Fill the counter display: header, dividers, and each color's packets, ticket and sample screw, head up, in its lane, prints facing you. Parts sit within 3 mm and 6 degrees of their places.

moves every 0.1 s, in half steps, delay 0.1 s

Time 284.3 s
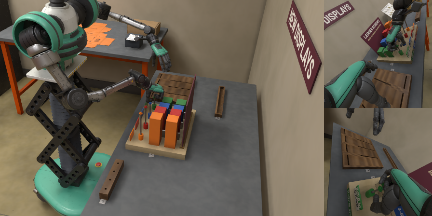C535 R499743611507600504583492556019t517523606i517571607m506543573r490541564l478540558e411699540 L502721667509599487444516581096t515512623i521395624m504393626r487393622l472395602e413662731

Rr500500502
R500498500l501500501
Rr500499501
hold
Rl500499501
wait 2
R500480500t499495500i499505500
R498458499t498489505i498511505
R486432493t498485512i498515513
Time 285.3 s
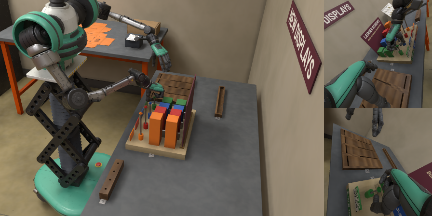C535 R499740611507600505583492556023t516521607i516573608m506544575r490540566l479539560e412699540 L502721667509599487444516581096t515512623i521395624m504393626r487393622l472395602e413662731

R471414486501500498500t499485516i499514517
R455410478503500495500t500484513i500515512
R442414469504500491500t501483506i501513505
R435418465504500493500t502486501i501511500
R436424466502500496500t500492499i500509498
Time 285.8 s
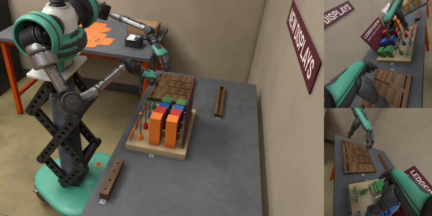C535 R489718606512599507582486555061t516495625i515599626m506544575r490540566l479539560e408698532 L502721667509599487444516581096t515512623i521395624m504393626r487393622l472395602e413662731

R448438474t499495498
R463456480t499497499i500503499
R480478490
R493492496
hold
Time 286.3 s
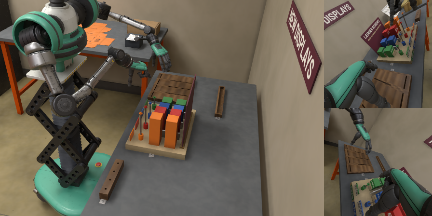C535 R479706601513599507582485555072t515487623i515606624m506544575r490540566l479539560e403697524 L502721667509599487444516581096t515512623i521395624m504393626r487393622l472395602e413662731

hold
hold
hold
hold
hold
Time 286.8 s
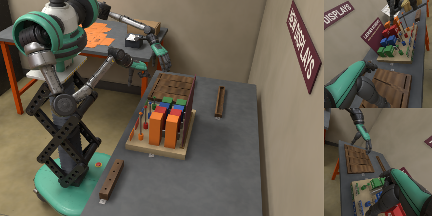C535 R478706601513599507582485555072t515487623i515606624m506544575r490540566l479539560e403697524 L502721667509599487444516581096t515512623i521395624m504393626r487393622l472395602e413662731

hold
hold
R500500500
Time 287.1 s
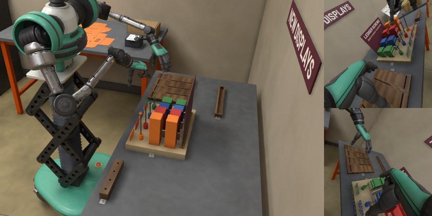C535 R479706601513599507582485555072t515487623i515606624m506544575r490540566l479539560e403697524 L502721667509599487444516581096t515512623i521395624m504393626r487393622l472395602e413662731

done
